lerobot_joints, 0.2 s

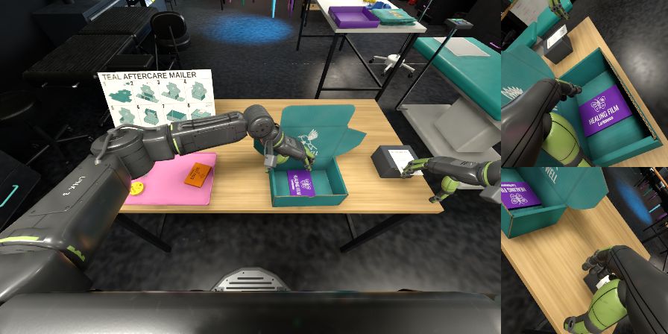R joints 34 102 -61 100 125 -31 -47, 373 -501 943, 0 0 -100, 91 42 0, 76, tips 15 1 124, 21 92 125, 4 92 126, -12 93 122, -27 93 108. L joints 72 10 -84 84 81 -54 -16, 444 -127 929, 1 0 -100, -9 100 0, 96, tips 15 21 117, 21 -114 121, 4 -116 120, -13 -117 116, -26 -107 101. Torso joints 472. Base. Head 0 54. Camera 95 -4 1430, 58 0 -81, 0 -100 0
{"right_j1.pos": 33.9, "right_j2.pos": 101.8, "right_j3.pos": -61.1, "right_j4.pos": 99.9, "right_j5.pos": 125.3, "right_j6.pos": -31.3, "right_j7.pos": -46.7, "right_grip.pos": 79, "right_thumb_x.pos": 14.6, "right_thumb_y.pos": 1.3, "right_thumb_z.pos": 124.3, "right_index_x.pos": 21.3, "right_index_y.pos": 91.9, "right_index_z.pos": 125.4, "right_middle_x.pos": 4.2, "right_middle_y.pos": 92.1, "right_middle_z.pos": 125.6, "right_ring_x.pos": -12.3, "right_ring_y.pos": 93.1, "right_ring_z.pos": 121.9, "right_little_x.pos": -27.0, "right_little_y.pos": 92.5, "right_little_z.pos": 108.0, "left_j1.pos": 71.5, "left_j2.pos": 10.2, "left_j3.pos": -84.5, "left_j4.pos": 83.7, "left_j5.pos": 80.5, "left_j6.pos": -53.5, "left_j7.pos": -15.6, "left_grip.pos": 100, "left_thumb_x.pos": 15.2, "left_thumb_y.pos": 21.3, "left_thumb_z.pos": 117.5, "left_index_x.pos": 20.9, "left_index_y.pos": -113.8, "left_index_z.pos": 120.7, "left_middle_x.pos": 4.4, "left_middle_y.pos": -115.8, "left_middle_z.pos": 120.3, "left_ring_x.pos": -12.9, "left_ring_y.pos": -116.5, "left_ring_z.pos": 116.2, "left_little_x.pos": -26.3, "left_little_y.pos": -106.6, "left_little_z.pos": 100.5, "t1.pos": 471.6, "forward.pos": 0.0, "left.pos": 0.0, "turn_left.pos": 0.0, "pan.pos": 0.0, "tilt.pos": 54.3}

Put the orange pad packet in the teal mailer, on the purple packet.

{"right_j1.pos": 33.9, "right_j2.pos": 101.7, "right_j3.pos": -61.2, "right_j4.pos": 99.7, "right_j5.pos": 125.4, "right_j6.pos": -31.3, "right_j7.pos": -46.9, "right_grip.pos": 79, "right_thumb_x.pos": 14.6, "right_thumb_y.pos": 1.4, "right_thumb_z.pos": 124.3, "right_index_x.pos": 20.5, "right_index_y.pos": 92.7, "right_index_z.pos": 126.0, "right_middle_x.pos": 4.2, "right_middle_y.pos": 92.3, "right_middle_z.pos": 125.6, "right_ring_x.pos": -12.3, "right_ring_y.pos": 93.2, "right_ring_z.pos": 121.9, "right_little_x.pos": -27.3, "right_little_y.pos": 93.7, "right_little_z.pos": 107.9, "left_j1.pos": 71.5, "left_j2.pos": 19.6, "left_j3.pos": -85.2, "left_j4.pos": 92.6, "left_j5.pos": 79.9, "left_j6.pos": -52.6, "left_j7.pos": -12.9, "left_grip.pos": 100, "left_thumb_x.pos": 15.0, "left_thumb_y.pos": 22.3, "left_thumb_z.pos": 117.3, "left_index_x.pos": 21.1, "left_index_y.pos": -117.7, "left_index_z.pos": 118.0, "left_middle_x.pos": 4.4, "left_middle_y.pos": -115.9, "left_middle_z.pos": 120.2, "left_ring_x.pos": -12.8, "left_ring_y.pos": -116.4, "left_ring_z.pos": 116.5, "left_little_x.pos": -27.2, "left_little_y.pos": -110.1, "left_little_z.pos": 97.9, "t1.pos": 472.0, "forward.pos": 0.0, "left.pos": -0.2, "turn_left.pos": 0.0, "pan.pos": 0.0, "tilt.pos": 54.3}
